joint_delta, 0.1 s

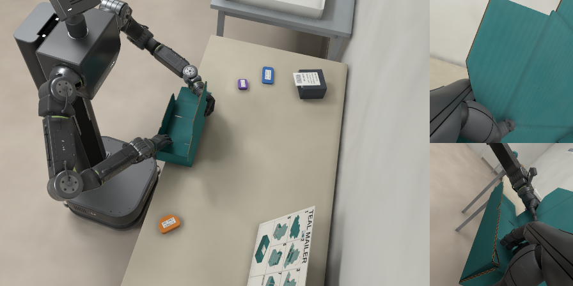R joints 46 59 -81 123 67 -35 -24, 366 -97 862, 12 10 -99, 14 98 12, 70, tips 12 1 106, 17 84 105, 3 85 105, -11 83 102, -23 83 88. L joints -3 33 -18 100 108 -22 -12, 480 124 881, 17 -93 -34, -97 -11 -20, 0, tips 18 -33 102, 18 -43 106, 2 -41 104, -10 -39 102, -23 -40 91. Torso joints 762. Base. Camera 794 -928 2373, -13 52 -84, 95 32 6

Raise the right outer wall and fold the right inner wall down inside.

R560470475429704456306494t500504500i500497501m500498500r500497500l500497501 L499497499495502497497501t500472484i498521489m502507496r501505498l500500500
